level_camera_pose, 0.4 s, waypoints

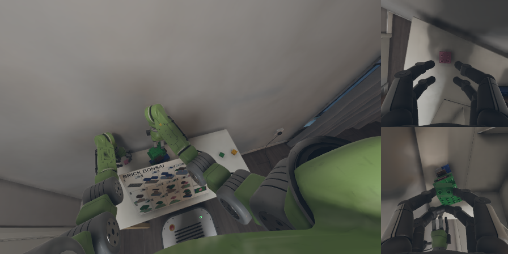R -189 702 395, -14 99 -4, 29 1 -96, 25, tips 18 -20 146, 18 21 146, -18 6 141, -18 -4 141. L -432 850 348, 0 100 0, 80 0 60, 38, tips 18 27 147, 18 -27 147, -18 -27 147, -18 27 147. Base. Camera 909, 0 81 59, 100 0 0
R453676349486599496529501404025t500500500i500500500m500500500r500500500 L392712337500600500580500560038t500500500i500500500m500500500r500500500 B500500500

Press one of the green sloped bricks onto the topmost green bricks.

R443679339487599492559501419010t500531484i500457476m500475485r500524484 Lr500501500
